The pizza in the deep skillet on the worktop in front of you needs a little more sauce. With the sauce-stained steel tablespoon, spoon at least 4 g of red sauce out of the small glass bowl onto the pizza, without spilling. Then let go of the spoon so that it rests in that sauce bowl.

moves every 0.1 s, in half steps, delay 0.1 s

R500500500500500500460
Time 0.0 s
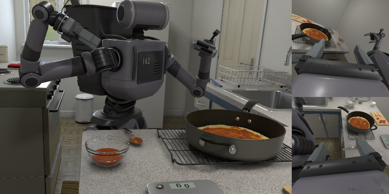C513 R455512517586550511524480405094e383546539 L564515584467507406410466529094e581576667

R501506487504504502460
R502516466507512503460
R503526443512522507500
R503532423516528509500
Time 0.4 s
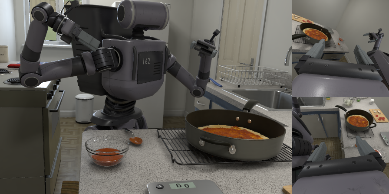C513 R455515513585551508518484403079e383546540 L564515584467507406410466529094e581576667

R505538415518530510474
R504540412518532510500
R504540412518532510500
R503538414518532510500
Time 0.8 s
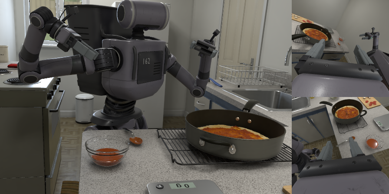C513 R456523495582558496497497400054e382542540 L564515584467507406410466529094e581576667

R504540412518532510500
R504540412519532513500e505474474
R503540414519532513500e510476467
R505538415518534510500
